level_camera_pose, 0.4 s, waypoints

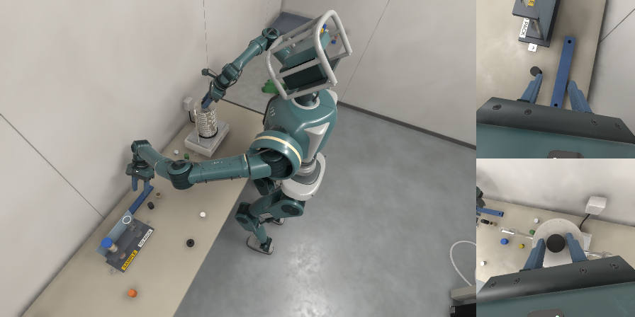R -125 816 921, -57 82 -1, 0 1 100, 42. L -395 1006 541, -12 85 -51, -90 12 41, 50. Base. Camera 1085, 3 81 59, 100 -4 0
R469704480443582499500501600042 L401751385488585449410512541050 B500500500

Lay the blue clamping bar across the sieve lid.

R469703480443582499500501600050 L401752385487585449410511541050
